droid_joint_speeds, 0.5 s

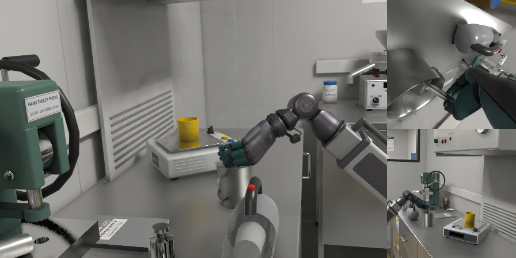R joints 45 132 34 20 -76 -122, 482 -372 1001, 49 -83 -28, 67 56 -49, 12, tips 15 34 122, 21 61 122, 4 61 123, -12 61 120, -28 58 107. Torso joints 277. Camera 1062 494 1315, -48 -85 -22, -86 50 -6

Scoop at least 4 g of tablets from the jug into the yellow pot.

[0.00, 0.00, 0.000, 0.00, 0.00, 0.00, 1.00, 0.000, 0.000, 0.000, 0.000, 0.000, 0.000, 0.000, 0.000, 0.000, 0.000, 0.000, 0.000, 0.000, 0.000, 0.000, 0.000]
